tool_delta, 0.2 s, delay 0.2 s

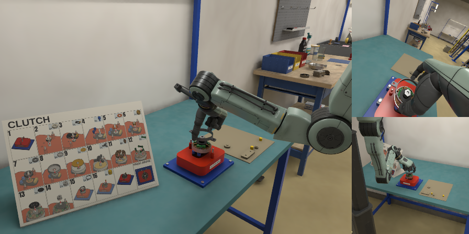R 113 439 895, -19 97 16, 66 0 75, 50, tips 20 9 149, 20 101 148, 8 54 75, -14 52 68. Base. Camera 587, 1 39 92, 100 -3 0

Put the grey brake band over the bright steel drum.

R497498505501500501485t500515499i500486499m500500500r500500500 B500500500
